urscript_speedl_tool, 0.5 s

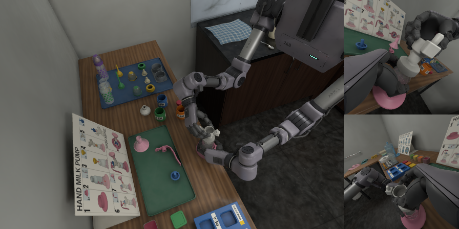R 107 746 476, 73 58 -37, -45 0 -89, 34, tips 15 22 124, 23 70 125, 5 71 125, -12 64 121, -32 67 109. L 111 851 480, -12 43 90, 99 0 14, 43, tips 14 -19 124, 23 -76 125, 5 -78 125, -11 -40 61, -27 -38 56. Base. Camera 1733, -6 79 61, 100 7 0

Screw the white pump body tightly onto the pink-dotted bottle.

speedl(in_tool([0.000, -0.002, -0.001, -0.35, 0.01, 0.25]), a=5) # right
rq_move(205) # right
set_thumb([0.003, 0.000, 0.000]) # right
set_index([0.000, 0.000, 0.000]) # right
set_middle([0.000, 0.000, 0.000]) # right
set_ring([0.000, 0.000, 0.000]) # right
set_little([0.000, 0.000, 0.000]) # right
speedl(in_tool([0.000, -0.002, 0.000, 0.28, 0.00, -0.13]), a=5) # left
rq_move(131) # left
set_thumb([-0.009, 0.078, 0.025]) # left
set_index([0.003, -0.047, 0.011]) # left
set_middle([0.000, -0.046, 0.013]) # left
set_ring([0.000, 0.000, 0.004]) # left
set_little([0.000, 0.001, 0.002]) # left
set_base([0.000, 0.000, 0.000])
